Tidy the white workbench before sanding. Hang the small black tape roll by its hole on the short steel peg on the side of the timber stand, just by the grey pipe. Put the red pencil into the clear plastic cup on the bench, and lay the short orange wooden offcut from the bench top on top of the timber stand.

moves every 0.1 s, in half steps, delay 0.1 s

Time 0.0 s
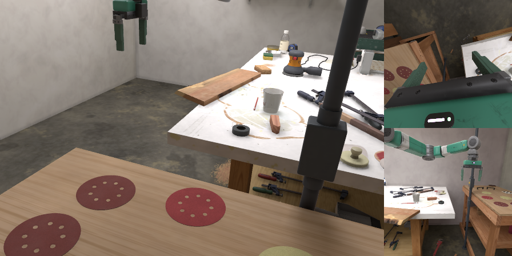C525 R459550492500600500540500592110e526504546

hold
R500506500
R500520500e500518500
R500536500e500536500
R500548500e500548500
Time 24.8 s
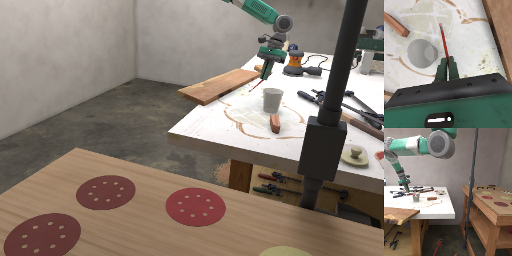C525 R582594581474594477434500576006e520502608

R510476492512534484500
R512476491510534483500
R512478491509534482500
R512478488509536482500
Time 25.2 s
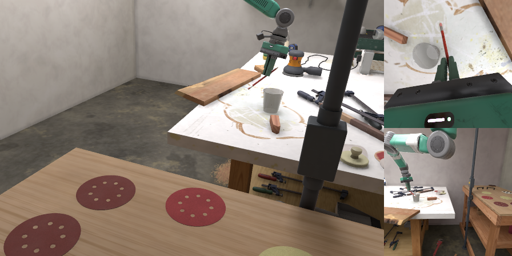C525 R585589579481598490455501589006e521494607

R512478488509534482500
R513476487507534481500
R514476485505534480500
R514478485503536479500
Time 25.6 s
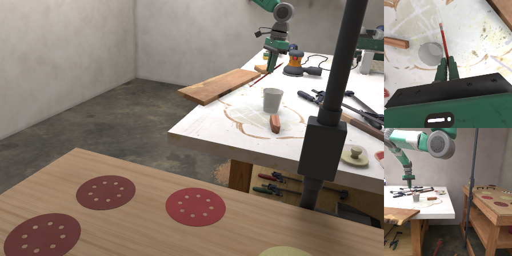C525 R587584576493600498478500598006e519487607

R515480483503536479500
R515480483501534479500
R516480482501534479500
R517480480498534480500
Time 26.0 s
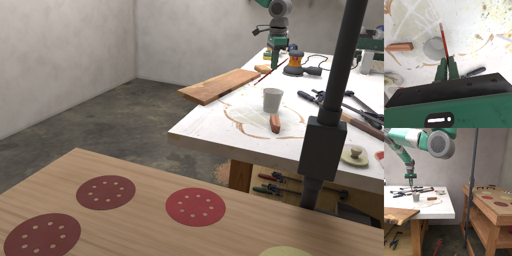C525 R590580573508600500503500600006e517483609

R516480477496536479500
R516482477496534479500
R516482477495534481500
R517484473494534480500
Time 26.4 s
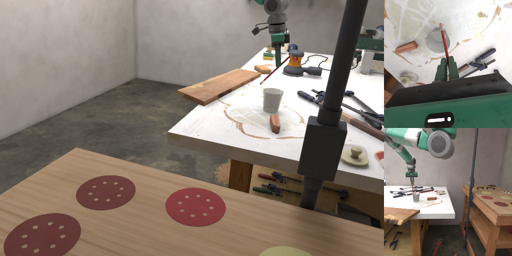C525 R593576568521598494527500596006e514482612

R517484473492536479500
R517486468491534480500
R524488461492528486500e503516502
R526494453495520490500e516512489
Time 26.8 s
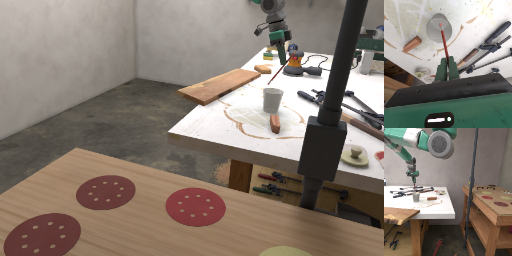C525 R597573562530594482549501587006e512485614

R524502456497512493500
R515508472
R507508485
hold
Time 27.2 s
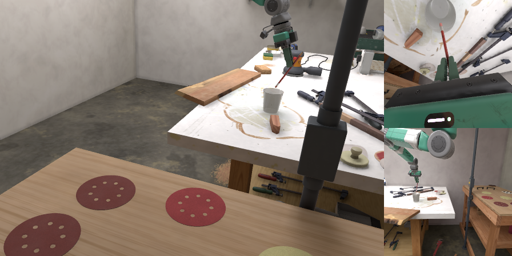C525 R601574555532592480553500585006e515486611

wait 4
R502500501
hold
hold
hold
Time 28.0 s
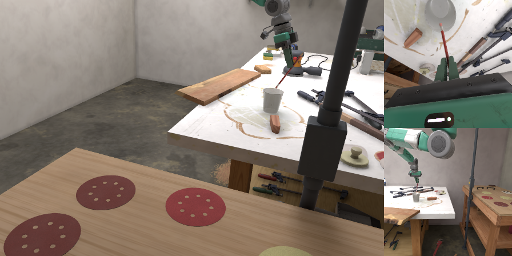C525 R601574555532592480553500585006e515487611

R492524505
R487550511
R481570512
R484572511
